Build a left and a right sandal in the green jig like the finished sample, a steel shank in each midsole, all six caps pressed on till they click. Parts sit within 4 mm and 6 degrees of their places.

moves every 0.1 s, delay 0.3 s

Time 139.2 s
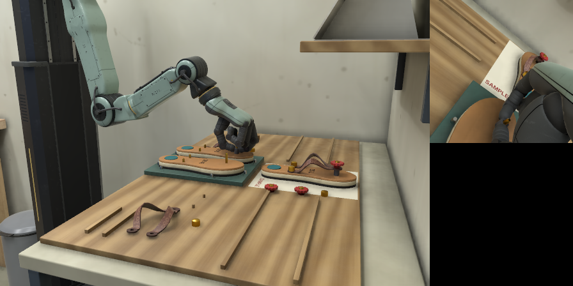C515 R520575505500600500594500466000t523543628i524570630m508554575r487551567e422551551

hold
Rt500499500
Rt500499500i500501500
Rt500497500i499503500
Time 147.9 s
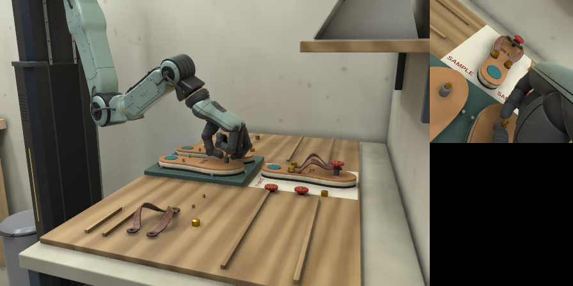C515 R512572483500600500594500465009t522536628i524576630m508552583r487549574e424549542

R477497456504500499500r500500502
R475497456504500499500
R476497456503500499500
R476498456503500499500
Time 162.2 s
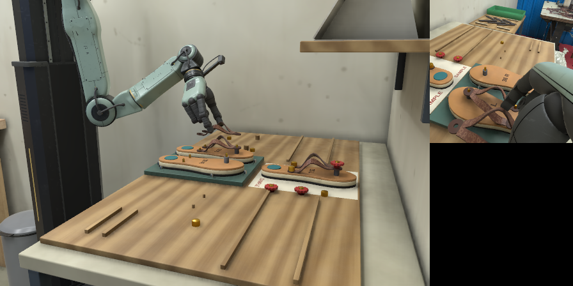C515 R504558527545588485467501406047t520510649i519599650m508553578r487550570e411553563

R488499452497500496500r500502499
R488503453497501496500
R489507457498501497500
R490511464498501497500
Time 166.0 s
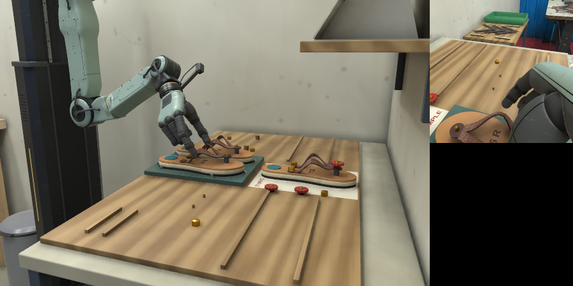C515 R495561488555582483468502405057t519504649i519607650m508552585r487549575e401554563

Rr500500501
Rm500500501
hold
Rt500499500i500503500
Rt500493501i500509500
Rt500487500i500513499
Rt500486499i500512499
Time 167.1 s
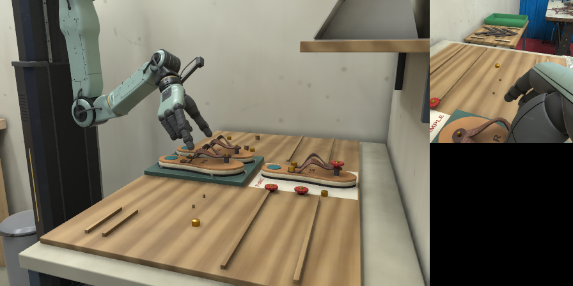C515 R495559488555582483468502405081t520488648i519624648m508552589r487549579e402554562

hold
hold
hold
R504500497500499501500t500503501i500490502
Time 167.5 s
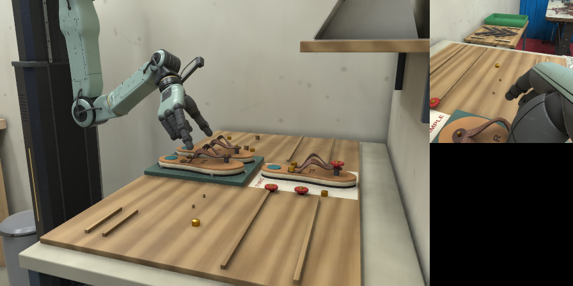C515 R495559488554582483468502405083t520487647i519625648m508552589r487549579e402554562

R508500494500498503500t500506501i500487502
R512501491500498505500t500509501i500486501
R515502489500498506500t500510500i500489500
R518503487500497507500t500510500i500489499
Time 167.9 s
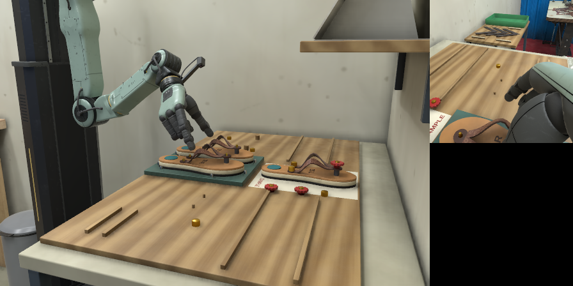C515 R496559487553583484469502405075t520490648i519616650m508552589r487549579e405554561

R521503485501496509500t500510500i500490494
R523503483501495509500t500510500i501490488
R524504482501495509500t500509497i502491484
R524504482501495510500t500510490i502491487
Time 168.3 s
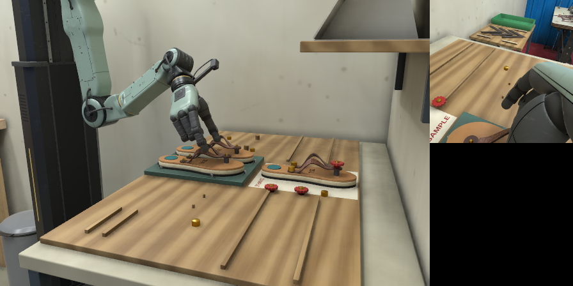C515 R505561480542590488474499403051t520505649i519598646m508552589r487549579e416552555

R524504482500495510500t501511484i502491494
R524505483501495509500t502510484i501496498
R524505483501495509500t502509490i501497500
R523506482501495509500t500507497i500499500
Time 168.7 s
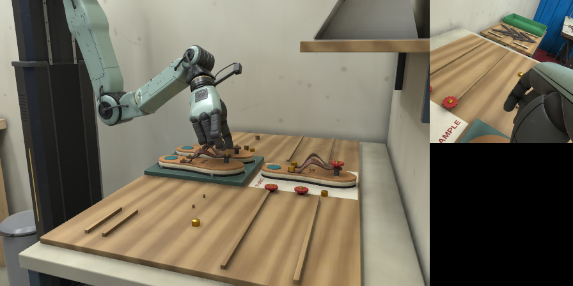C515 R515563473531595491482497402033t521518639i522587631m508552590r487549579e430548547

R523507482501495509500t499499502i500497499m500500499
R524507482502495508500t500496500i500499500m499500500
R524508483502495508500t501500498i500499500
R522510484501496508500m500500501
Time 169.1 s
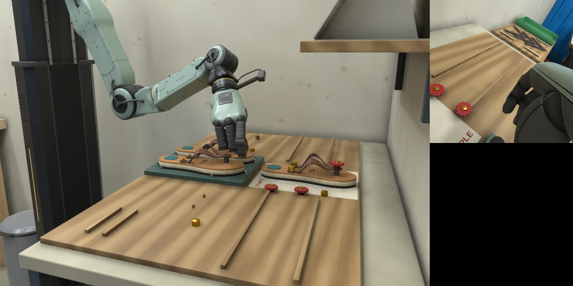C515 R525566466517598495490497401023t521526631i523584630m508552589r487549579e444541539

R519511486501496507500t500504499
R515510489501497505500t500501500
R511510493501498503500t500503499i500497499m500500499r500500499
R507509496501498502500t500501500i500501500m500500499r500500501
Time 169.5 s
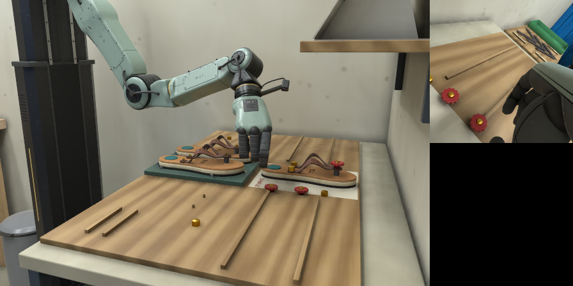C515 R535571458503600499498499400022t522527629i523583630m508552590r487549579e455532532

R503508498t500501500i500499500r500500501
R501504499t500501500i500501500m500500501
hold
Rt500501500i500501500
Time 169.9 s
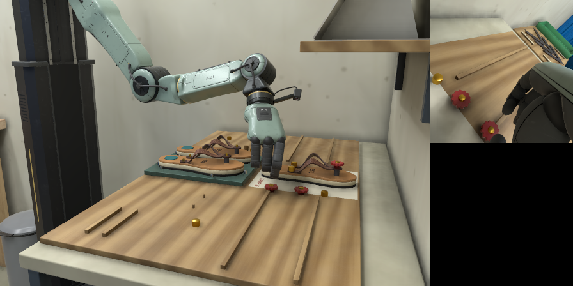C515 R538575456500600501500501400020t522528629i523582630m508552589r487549580e459528529

hold
R500501500
R500506500499500500500
R500511500
R500512500
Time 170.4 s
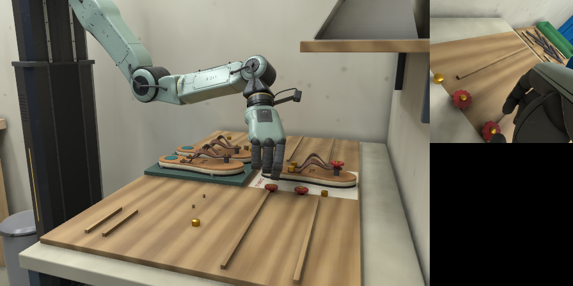C515 R538575456500600500500500400019t522530629i523583630m508552590r487549580e459528529

R500510500
R500508500
R500505500t500502500i500499500
R500502500t500505500i501495500
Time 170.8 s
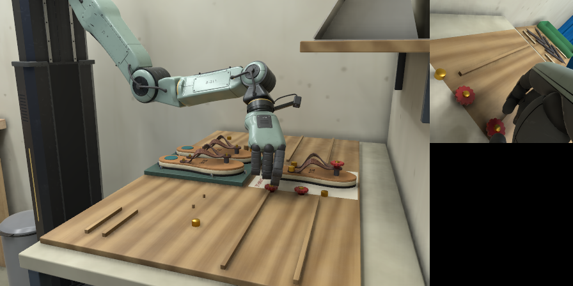C515 R537580456500600500500500400019t522530629i523583630m508552590r487549580e459529530

R500502500
Ri500495500
Ri500496500
Rt500498500i500499500m500500499
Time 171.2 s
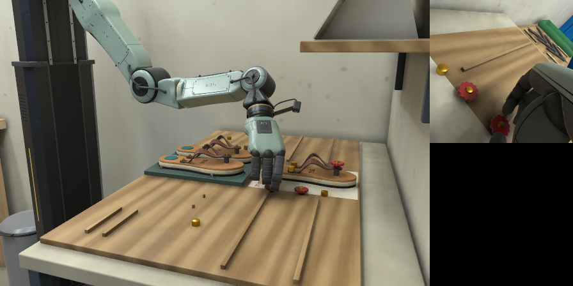C515 R537582456500600500500500400014t522533629i523580630m508552590r487549580e459529530

Rt500500499i500498499m500500498r500500498
Rt501503498i501496498m500499496r500500496
Rt500506498i501494498m500500496
R500498500m500500496r500500496
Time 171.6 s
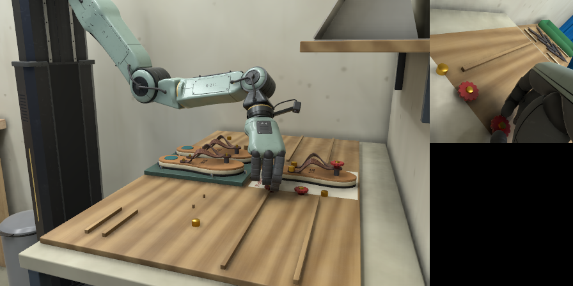C515 R538582456500600500500500400013t522533629i523577630m508552589r487549580e459529530

R500492500m500500496r500500497
R499484501m500500496r500500497
R497474509500498500500m500500496r500500497
R494468519500496500500
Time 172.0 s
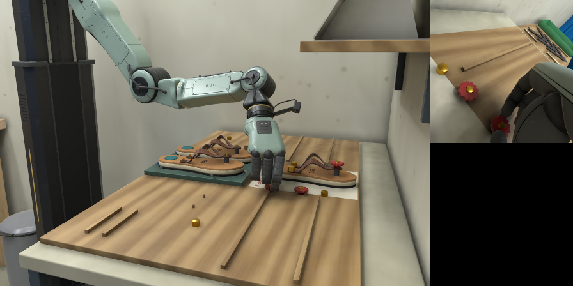C515 R537581456500600500500500400012t522533629i523577631m508552584r487549575e459529530

R490471531500494500500m500500496r500501497
R486477540500492501500
R484483545500491501500m500501497r500501497
R484487547501490501500
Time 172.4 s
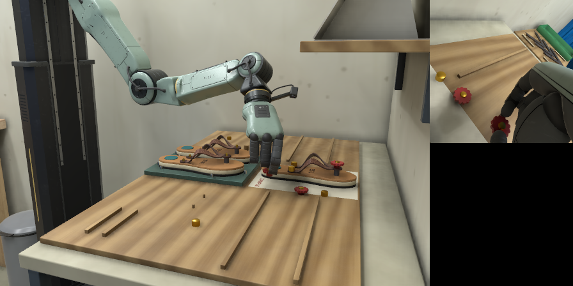C515 R536569462501600499504499400012t522534629i523577631m508552580r487549571e455533534

R483490549501490501500m500502499r500501498
R483493549501490501500
R484496546501491501500
R486499541501492501500
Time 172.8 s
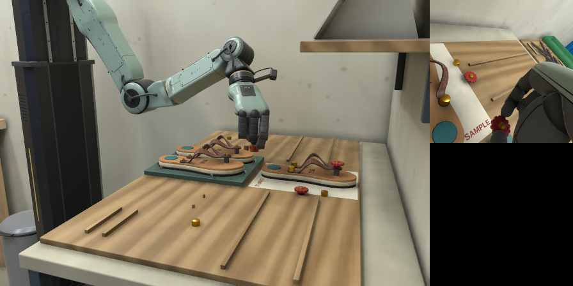C515 R528562482501600499518499402013t522534629i523577631m508553576r487550568e445542544

R490502531501493501500
R493504521501495501500
R496504511
hold
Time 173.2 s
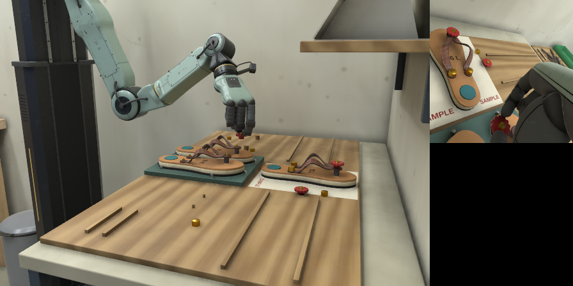C515 R522560501501600499531499405013t522534629i523577631m508554576r487551567e436547552

hold
R500500500
R500501500
R500507500
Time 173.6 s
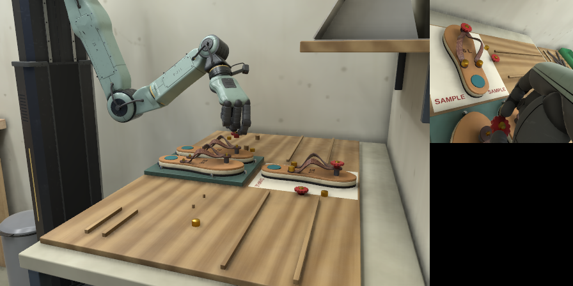C515 R520561505500600499534499406013t522534629i523577631m508554576r487551567e434548553

R501514501501500500500
R501513501
R500509500
R500505500
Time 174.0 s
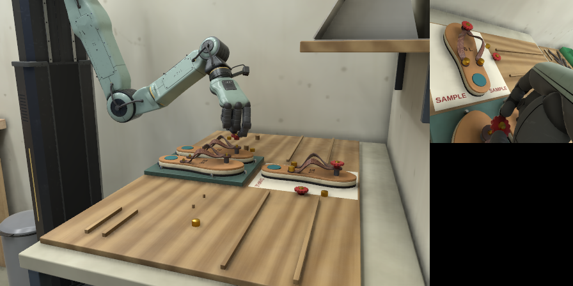C515 R520565506500600500534500406013t522534629i523577631m508554576r487551567e433548554

R500503500
R500503500
hold
hold
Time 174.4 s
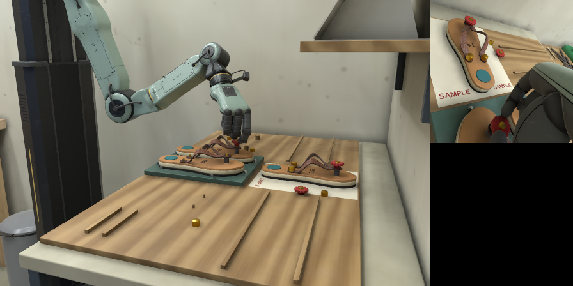C515 R520568505500600500534500406013t522534629i523577631m508554576r487551567e432548554

R500503500
R500506500t501510496i502488495m500499501r500500501
R499509501t502517492i503482491m500499502
R499511501t503520491i504479489m500500501
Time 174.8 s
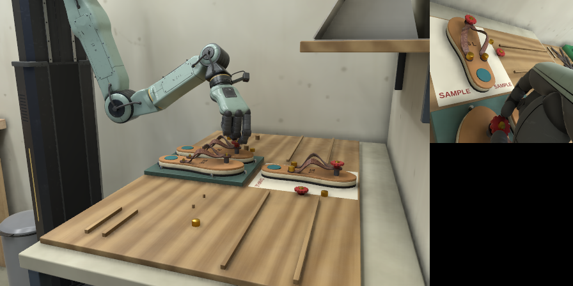C515 R520568505500600500534500406013t522534629i523577631m508554576r487551567e432548554

R500514501r500501500
R500516501m500500499
R500516501
hold
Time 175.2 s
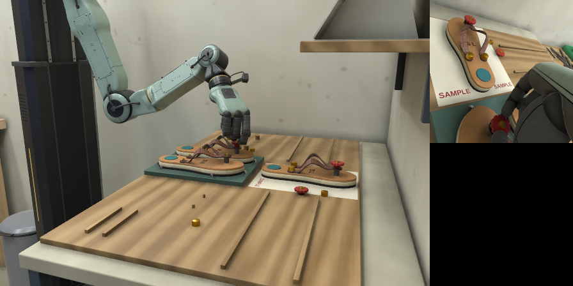C515 R520568505501600500534499406013t522534628i523578630m508554577r487551568e431549554

hold
R501509501t501511496i502489496
R501503501t500500501i500499500
R501502501t500499500i500501500
hold
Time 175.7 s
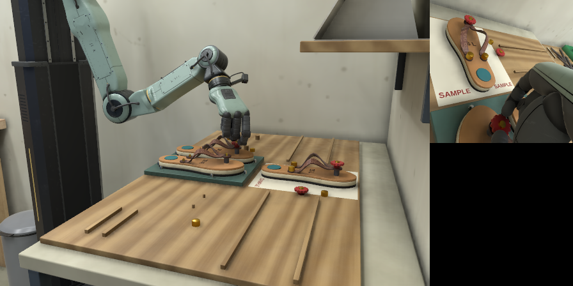C515 R520568505501600500534500406013t522534628i523578630m508554576r487552568e431549554

Rt501498500i500501500
Ri500502500
Rt500498500
R500499500i500502501
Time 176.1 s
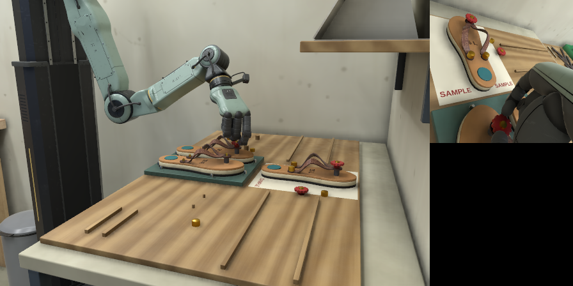C515 R520569506500600500534500406014t522533628i523579630m508554576r487552568e431549554

R500492500
R501486498t500499500i499502500m500499506r500498505
R506485489500497500500m500500507r500497508
R513488479500494500500m500500507r500497508
R520496468500491500500m500500507r500499506
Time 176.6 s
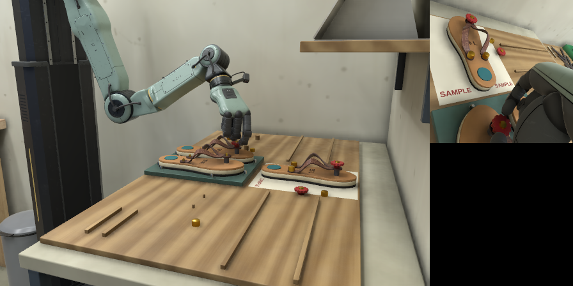C515 R521566505500600500534500406018t522531628i523582630m508553578r487551569e433548554

R525503459500489500500m500499506
R526506456500488500500r500500502
R527507456499488499500
R527507456499488498500r500500501
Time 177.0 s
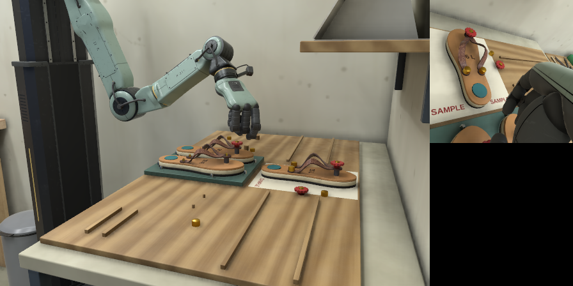C515 R529564492499600501546501411018t522530628i523583630m508552588r487548578e440544546

R526508456500488499500
R526509456499488499500
R526510457499488498500
R524512462499489498500
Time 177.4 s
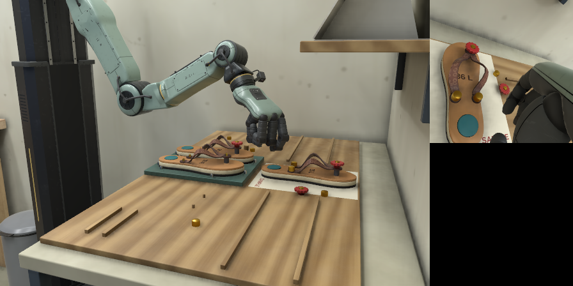C515 R541567473499600501562502421018t522530628i523583630m508552589r487548580e449537534

R520512467499491499500
R514512477499494499500
R509512486499496499500
R504508494
